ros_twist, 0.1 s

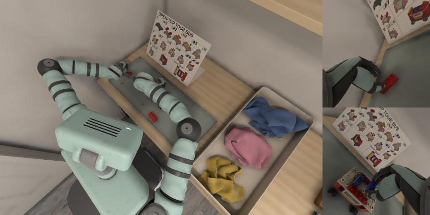R 495 195 148, -4 -1 -100, 100 -2 -4, 27, tips 13 19 105, 20 59 105, 5 58 105. L 468 503 54, 14 14 -98, -70 -69 -20, 25, tips 13 -21 104, 20 -58 105, 5 -58 105. Base. Camera 227 -146 897, 24 31 -92, 72 -69 -4

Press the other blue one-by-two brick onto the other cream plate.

right_twist: {linear: {x: 0.008, y: 0.008, z: -0.068}, angular: {x: -0.06, y: 0.14, z: 0.06}}
right_gripper: {position: 0.012}
right_thumb: {thumb_x: 0.000, thumb_y: 0.000, thumb_z: 0.000}
right_index: {index_x: 0.000, index_y: 0.000, index_z: 0.000}
right_middle: {middle_x: 0.000, middle_y: 0.000, middle_z: 0.000}
left_twist: {linear: {x: 0.000, y: 0.000, z: 0.000}, angular: {x: 0.00, y: 0.00, z: 0.00}}
left_gripper: {position: 0.025}
left_thumb: {thumb_x: 0.000, thumb_y: 0.000, thumb_z: 0.000}
left_index: {index_x: 0.000, index_y: 0.000, index_z: 0.000}
left_middle: {middle_x: 0.000, middle_y: 0.000, middle_z: 0.000}
cmd_vel: {linear: {x: 0.000, y: 0.000}, angular: {z: 0.00}}
